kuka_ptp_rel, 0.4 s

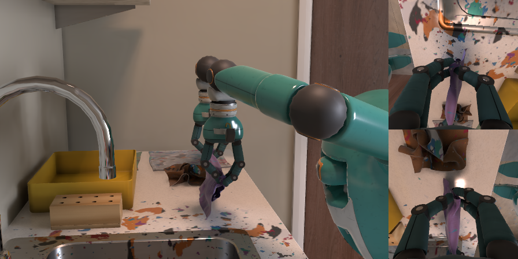R joints 121 61 -67 107 108 -99 -105, 455 -114 99, -1 0 -100, -100 -1 1, 0, tips 0 -7 143, 12 8 145, -12 8 145. L joints 125 63 -73 107 -70 96 73, 460 117 99, 0 -1 -100, 100 0 1, 0, tips 0 6 143, 12 -6 145, -12 -6 145. Torso joints 395. Base. Camera 637 1159 412, -11 -98 -18, -99 11 -1

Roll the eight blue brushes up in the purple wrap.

R: PTP_REL {A1 -0.42, A2 -0.25, A3 -0.19, A4 -0.81, A5 -0.60, A6 0.12, A7 -0.77}
L: PTP_REL {A1 -0.34, A2 -0.38, A3 -0.20, A4 -0.91, A5 -0.50, A6 -0.10, A7 -0.69}
